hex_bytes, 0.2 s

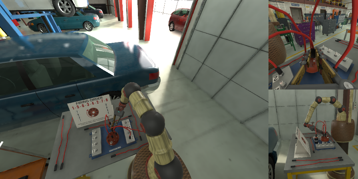R -196 851 330, -33 30 -90, -94 1 35, 17. Base. Camera 1013, 0 71 70, 100 0 0

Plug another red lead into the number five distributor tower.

7B080181E7FC8267F1FFF800800800
